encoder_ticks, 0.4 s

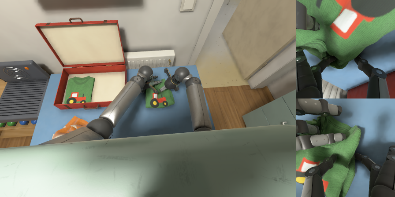R joints 11 -2 8 77 -43 -74 96, 561 -162 21, 21 23 -95, 49 -87 -10, 45, tips 0 -32 145, 23 103 129, 0 31 146, -23 103 129. L joints 23 -9 -32 61 -5 -75 -20, 572 -36 22, 18 -4 -98, -53 84 -13, 46, tips 0 32 145, 23 -102 130, 0 -31 147, -23 -103 129. Torso joints 819. Base. Head -5 64. Camera 114 -6 805, 44 -4 -90, -8 -100 0
2178,2024,2136,2928,1562,1211,3145,45,0,-32,145,23,103,129,0,31,146,-23,103,129,2314,1947,1685,2741,1996,1192,1822,46,0,32,145,23,-102,130,0,-31,147,-23,-103,129,819,0,0,2048,1994,2775

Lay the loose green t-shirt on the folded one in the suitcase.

2179,2026,2134,2924,1564,1214,3144,22,0,-27,145,23,103,129,0,24,146,-23,103,129,2313,1947,1686,2735,1996,1201,1822,23,0,26,145,23,-103,129,0,-23,147,-23,-102,129,819,0,0,2048,1994,2775
